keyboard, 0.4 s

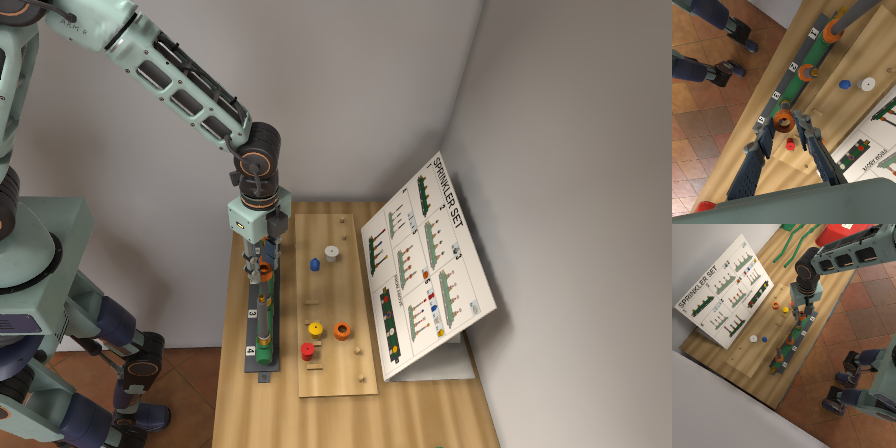R -86 735 580, -1 100 0, 62 1 78, 34. Base. Camera 912, 6 72 69, 100 -8 0

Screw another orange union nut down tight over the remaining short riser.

> f20 q1 x34
